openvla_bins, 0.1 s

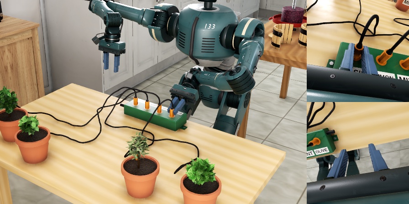R -182 -147 1830, -7 93 37, -82 -26 50, 44. L 78 34 1701, -52 69 -50, -83 -27 50, 16. Base. Camera 1613, 1 -90 -44

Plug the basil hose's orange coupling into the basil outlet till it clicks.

128 128 128 128 128 128 102 128 127 127 128 128 128 0 128 128 128
